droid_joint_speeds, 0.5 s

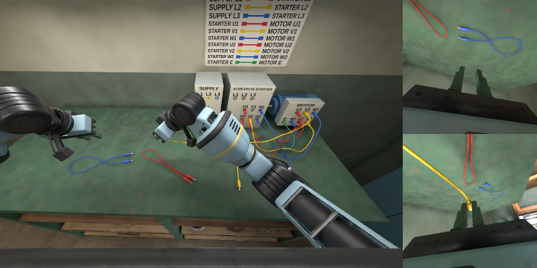R joints 78 -5 -49 86 47 -81 -3, 527 159 982, 25 61 -75, -92 39 1, 11. L joints 94 74 -65 123 64 -83 60, 499 378 1008, 49 9 -87, -21 98 -1, 25. Torso joints 436. Base. Head 0 46. Camera 179 0 1348, 70 0 -72, 0 -100 0

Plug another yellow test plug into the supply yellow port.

[0.00, -0.01, 0.00, -0.01, -0.01, 0.01, 0.01, 1.00, 0.00, 0.00, 0.00, 0.00, 0.00, 0.00, 0.00, 0.77, 0.000, 0.000, 0.000, 0.000, 0.00, 0.00]
